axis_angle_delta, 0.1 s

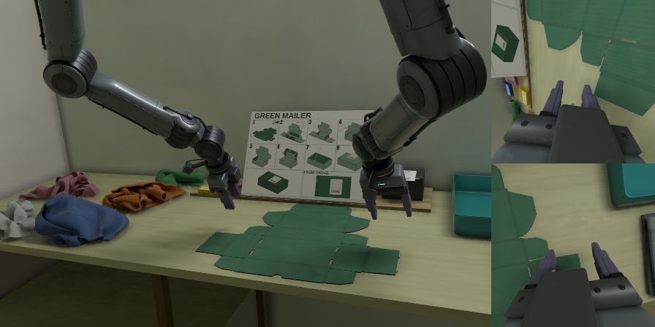R 444 -270 96, 38 -16 -91, 0 -98 18, 70. L 452 158 97, 47 0 -88, -88 0 -47, 38. Base. Camera -644 -372 525, 88 39 -26, 38 -92 -8

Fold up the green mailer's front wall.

right position: -0.2 0.2 -0.1; rotation: 0.80 0.59 -0.04 0.1
left position: -0.2 0.2 0.0; rotation: 0.78 0.63 0.05 0.1
base: 0.8 -0.8 0.0
